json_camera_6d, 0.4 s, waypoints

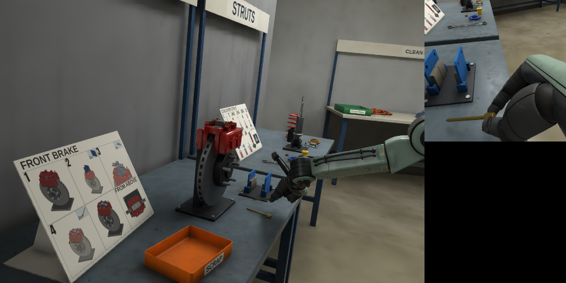R 231 204 1295, -51 62 60, 71 -9 70, 0, tips 20 42 149, 22 67 150, 8 55 76, -14 52 67. Base. Camera 1241, 9 -97 -22
{"arm": {"position": [0.231, 0.204, 1.295], "rotation": [-0.491, -0.777, 0.395, 0.710, -0.093, 0.698], "gripper": 0.000, "thumb": [0.020, 0.042, 0.149], "index": [0.022, 0.067, 0.150], "middle": [0.008, 0.055, 0.076], "ring": [-0.014, 0.052, 0.067]}, "base": [0.000, 0.000, 0.000]}

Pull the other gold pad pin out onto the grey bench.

{"arm": {"position": [0.229, 0.238, 1.303], "rotation": [-0.492, -0.774, 0.399, 0.711, -0.094, 0.697], "gripper": 0.000, "thumb": [0.029, 0.073, 0.136], "index": [0.027, 0.040, 0.138], "middle": [0.008, 0.055, 0.076], "ring": [-0.014, 0.052, 0.067]}, "base": [0.000, 0.000, 0.000]}
